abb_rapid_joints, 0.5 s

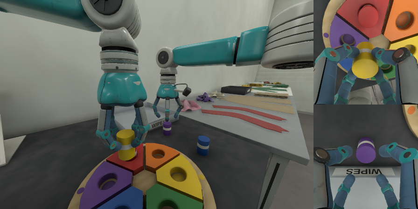R joints 85 21 -68 56 83 -90 -31, 568 -76 86, 0 0 -100, 16 99 0, 53, tips 0 -34 123, 34 0 123, 0 33 123, -33 0 123. L joints 98 35 -84 110 -83 78 61, 360 43 121, -1 1 -100, 84 -54 -1, 29, tips 0 20 123, 21 0 123, 0 -22 123, -21 0 123. Torso joints 402. Base. Camera 171 -6 242, 96 -6 -27, -7 -100 0
T_ROB_R: MoveAbsJ [84.7,21.1,-68.4,55.5,82.8,-90.0,-30.6], vmax, fine, tool0;
T_ROB_R: g_MoveTo 53.2;
T_ROB_R: Set_thumb [0.0,-33.5,122.7];
T_ROB_R: Set_index [33.7,0.0,123.2];
T_ROB_R: Set_middle [0.0,33.1,122.9];
T_ROB_R: Set_ring [-33.4,0.0,122.9];
T_ROB_L: MoveAbsJ [98.0,34.6,-84.2,110.5,-82.9,78.2,61.4], vmax, fine, tool0;
T_ROB_L: g_MoveTo 28.9;
T_ROB_L: Set_thumb [0.0,20.3,123.1];
T_ROB_L: Set_index [21.5,0.0,122.9];
T_ROB_L: Set_middle [0.0,-22.0,122.8];
T_ROB_L: Set_ring [-20.8,0.0,123.0];
Set_torso [402.3];
Set_base [0.0,0.0,0.0];

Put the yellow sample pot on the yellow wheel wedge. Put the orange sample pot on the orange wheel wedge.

T_ROB_R: g_MoveTo 53.3;
T_ROB_R: Set_thumb [0.0,-33.6,122.7];
T_ROB_R: Set_index [33.4,0.0,123.2];
T_ROB_R: Set_middle [0.0,32.6,122.7];
T_ROB_R: Set_ring [-33.5,0.0,122.8];
T_ROB_L: MoveAbsJ [101.1,18.7,-83.1,96.5,-82.2,79.2,63.8], vmax, fine, tool0;
T_ROB_L: g_MoveTo 14.0;
T_ROB_L: Set_thumb [0.0,12.2,120.0];
T_ROB_L: Set_index [7.5,-2.0,116.9];
T_ROB_L: Set_middle [3.0,-8.0,116.8];
T_ROB_L: Set_ring [-9.6,-2.0,118.0];
